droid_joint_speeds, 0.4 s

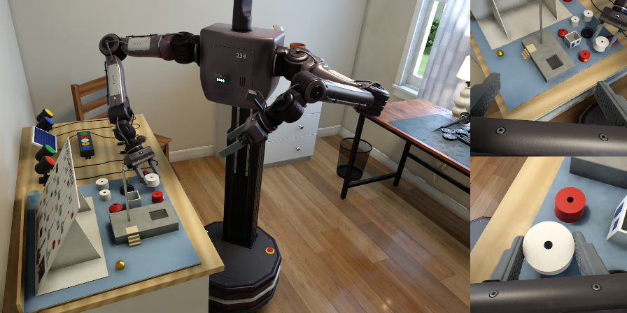R joints 69 82 -120 112 -14 15 -141, 352 -233 60, 22 66 -72, 95 -32 0, 54. L joints 68 66 -55 112 -62 24 -118, 491 128 364, 17 -75 -63, -98 -19 -4, 110. Torso joints 810. Base. Camera 1403 462 879, -82 -28 -50, -35 94 5

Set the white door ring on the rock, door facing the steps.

[0.28, 0.29, 0.37, 0.38, -0.42, -0.20, 0.51, 0.60, 0.00, -0.01, 0.00, -0.01, 0.00, 0.00, -0.01, 0.00, 0.000, 0.000, 0.000, 0.000]
